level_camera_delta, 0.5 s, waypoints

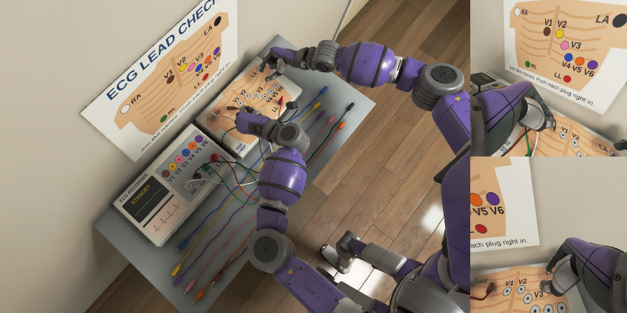R 92 948 572, -51 82 -26, -45 0 89, 11, tips 15 29 124, 15 66 126, 7 43 74, -10 40 66. L 25 916 429, -8 70 71, 100 6 6, 0, tips 15 -40 125, 16 -52 126, 6 -45 62, -10 -43 55. Base. Camera 1054, -1 96 29, 100 1 0

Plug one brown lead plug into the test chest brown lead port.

R500499500500500500501t500500500i500500500m500500500r500500499 L479469520507540494500t501485495i502515494m500500500r500501501 B500500500
